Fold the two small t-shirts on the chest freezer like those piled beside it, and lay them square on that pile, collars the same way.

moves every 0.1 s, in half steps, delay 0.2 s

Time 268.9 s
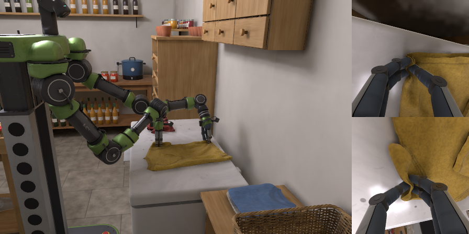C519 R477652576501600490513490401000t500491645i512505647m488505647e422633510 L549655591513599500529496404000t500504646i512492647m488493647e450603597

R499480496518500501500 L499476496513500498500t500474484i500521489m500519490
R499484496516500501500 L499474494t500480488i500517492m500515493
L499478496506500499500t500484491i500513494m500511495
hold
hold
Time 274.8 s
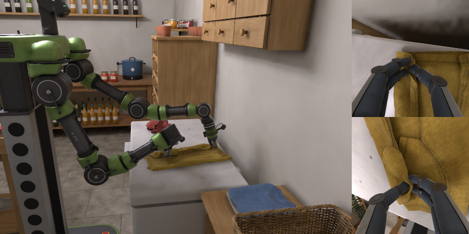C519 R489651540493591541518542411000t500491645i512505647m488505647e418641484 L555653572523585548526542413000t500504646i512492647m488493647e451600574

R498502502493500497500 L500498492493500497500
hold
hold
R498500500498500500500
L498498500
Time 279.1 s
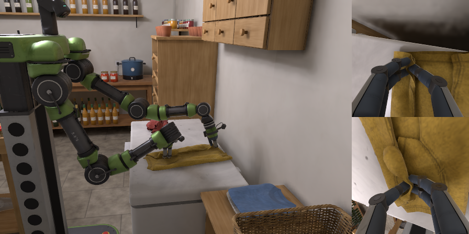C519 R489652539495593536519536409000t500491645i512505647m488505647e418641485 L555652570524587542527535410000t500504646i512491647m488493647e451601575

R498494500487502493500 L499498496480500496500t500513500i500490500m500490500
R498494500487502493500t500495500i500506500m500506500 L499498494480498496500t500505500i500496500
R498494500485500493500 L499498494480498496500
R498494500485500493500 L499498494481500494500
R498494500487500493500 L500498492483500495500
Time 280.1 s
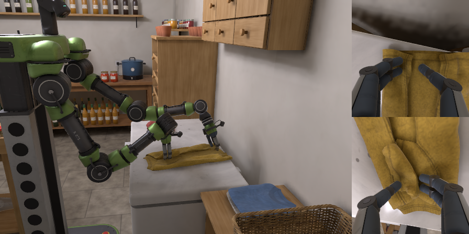C519 R489650539504598518521517404035t500474645i512526646m488525646e419640488 L556652567530594519529510405030t500525645i512477646m488477646e448606580

R498486500493500495500 L505498476490500498500
R498484500493500495500 L505498476490500498500
R498484502493498493500 L505498476492500498500
R497480504493498493500 L503496476
R497478507493496493500 L501494476
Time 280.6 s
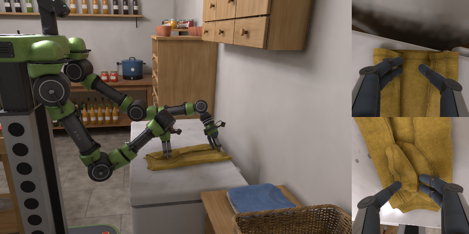C519 R489648538507599513521512403035t500474645i512526646m488525646e419640489 L558652562531594512530503405030t500525645i512477646m488477646e449605580

R498476512493496493500 L500492480498500500500
R497478514493496493500 L499488485
R497482516493496493500 L495482495496500501500
R497484518 L491474506495500503500
R496486520497498495500 L482466517493500505500
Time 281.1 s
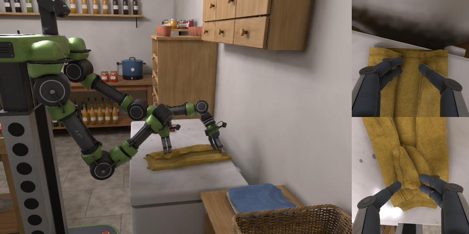C519 R489643540513599508523505403035t500474645i512526646m488525646e421639492 L558651558531595510530500404031t500525645i512477646m488477646e450604578

R496488522496498497500 L477458526493500507500
R494490521496498497500 L469450535493500507500
R494492523496498497500 L467448543493500507500
L473460534
hold
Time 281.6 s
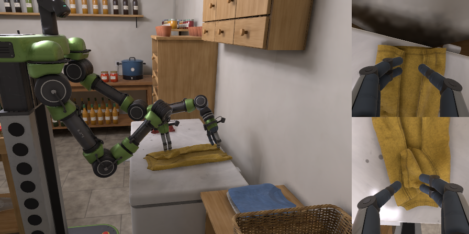C519 R489641544515599506525502403035t500474645i512526646m488525646e422638494 L555643562527596505530497405031t500525645i512477646m488477646e448606582

hold
hold
hold
hold
hold
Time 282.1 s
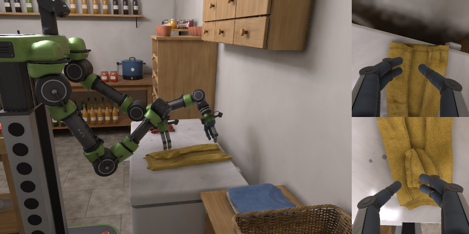C519 R489641546516599505526501403035t500474645i512526646m488525646e422638495 L552640565526596504530496405031t500525645i512477646m488477646e448607583

R496504501
R493510503498498500500
R489518502498496502500
R489522504
R489526502499496504500
R489528502499496504500
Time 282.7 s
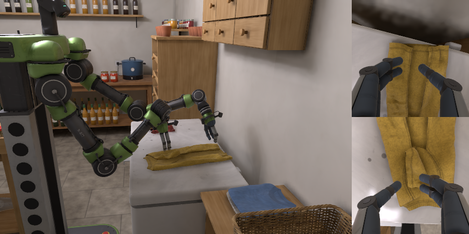C519 R488642546516599504527500404035t500474645i512526646m488525646e422638495 L552640565526597504530496405031t500525645i512477646m488477646e448607583

R492530500
R494530501500498502500
R496530501
R498528502
R498524500
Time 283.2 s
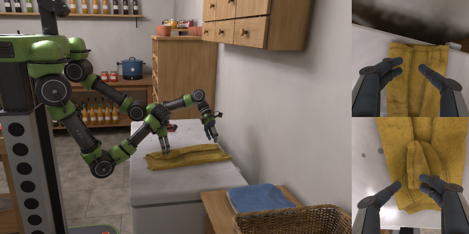C519 R486649547513599504529500404035t500474645i512526646m488525646e418640494 L552640565526597504530496405031t500525645i512477646m488477646e448607583

R498520500
hold
R498506500
hold
hold
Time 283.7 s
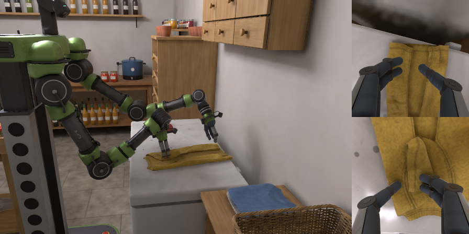C519 R486653547513599504529500404035t500474645i512525646m488525646e417640493 L552640565526597504530496405031t500525645i512477646m488477646e448607583

hold
R500500492t500505500i500495500m500496500
R503500486
R503500484t500505500m500496500
R503500486t500505500i500495500m500496500
R500498490t500505500i500496500m500496500
R500498492t500505500i500496500
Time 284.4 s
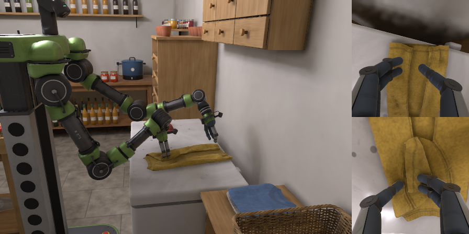C519 R487653545513599504529500404026t500478645i512521646m488521646e417640492 L552640565526597504530496405031t500525645i512477646m488477646e448607583

Rt500505500i500496500m500497501
Rt500505500i500496500m500497501
Rt500505500i500496500m500496500
R498498498t500505500i500496500m500495500
Rt500505500i500495500m500495500
